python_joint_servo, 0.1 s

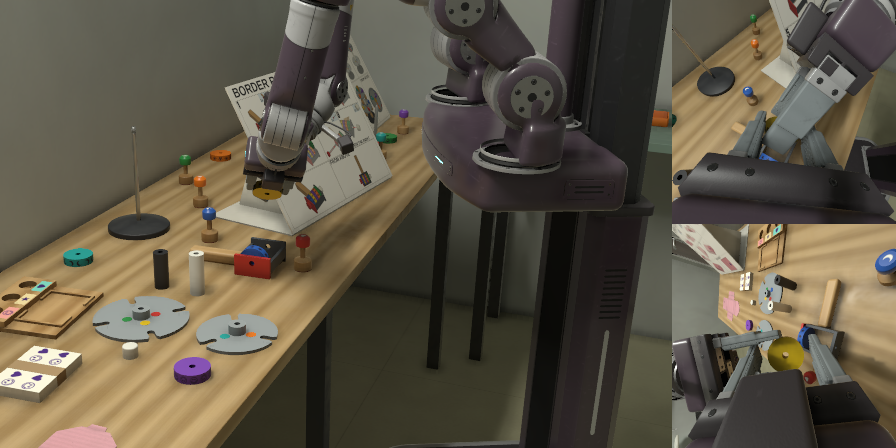R joints -9 16 47 112 136 49 -117, 431 -12 145, 51 61 -61, 7 -73 -68, 68. L joints -4 40 10 116 89 48 7, 426 -1 151, 9 -75 -65, -99 1 -15, 49. Torso joints 693. Base. Camera 461 1453 643, -10 -93 -36, -100 9 2
right.servo_j([-0.158, 0.285, 0.819, 1.950, 2.373, 0.852, -2.047])
right.gripper.move(0.068)
left.servo_j([-0.063, 0.698, 0.181, 2.025, 1.550, 0.842, 0.113])
left.gripper.move(0.049)
torso.move(0.693)
base.move(0.000, 0.000, 0.000)

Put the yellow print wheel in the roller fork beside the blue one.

right.servo_j([-0.151, 0.276, 0.818, 1.960, 2.364, 0.851, -2.045])
left.servo_j([-0.059, 0.703, 0.183, 2.021, 1.549, 0.843, 0.109])
left.gripper.move(0.045)
